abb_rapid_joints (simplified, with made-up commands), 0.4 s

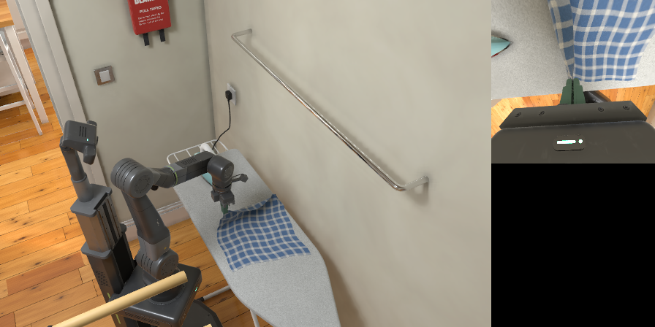R joints -68 4 104 0 72 24, 234 264 998, 0 0 -100, 69 -72 0, 2. Torso joints 368. Camera 732 -902 2372, -24 70 -67, 95 31 -3
MoveAbsJ [-68.2,4.3,103.7,0.2,72.0,24.3], v10, fine, tool0;
g_MoveTo 1.6;
Set_torso [368.0];

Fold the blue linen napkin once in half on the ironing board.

MoveAbsJ [-56.7,1.1,105.3,0.1,73.7,30.0], v200, fine, tool0;
g_MoveTo 0.0;
